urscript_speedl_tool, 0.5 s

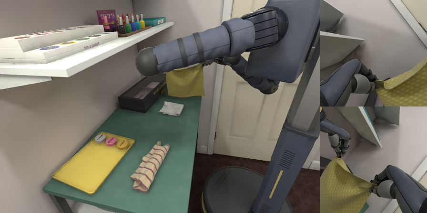R 236 306 999, -25 77 59, -29 -64 71, 0, tips 14 45 125, 23 52 126, 3 50 126, -12 47 122, -28 49 109. L 38 307 1052, 11 77 63, -13 64 -76, 0, tips 14 -38 126, 20 -50 125, 4 -49 125, -13 -47 122, -28 -49 110. Base. Camera 1021, -3 50 87, 100 6 0

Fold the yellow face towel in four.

speedl(in_tool([0.000, 0.000, 0.000, 0.00, 0.00, 0.00]), a=5) # right
rq_move(255) # right
set_thumb([0.000, 0.000, 0.000]) # right
set_index([0.000, 0.000, 0.000]) # right
set_middle([0.000, 0.000, 0.000]) # right
set_ring([0.000, 0.000, 0.000]) # right
set_little([0.000, 0.000, 0.000]) # right
speedl(in_tool([0.000, 0.000, 0.000, 0.00, 0.00, 0.00]), a=5) # left
rq_move(255) # left
set_thumb([0.000, 0.000, 0.000]) # left
set_index([0.000, 0.000, 0.000]) # left
set_middle([0.000, 0.000, 0.000]) # left
set_ring([0.000, 0.000, 0.000]) # left
set_little([0.000, 0.000, 0.000]) # left
set_base([0.000, 0.000, 0.000])
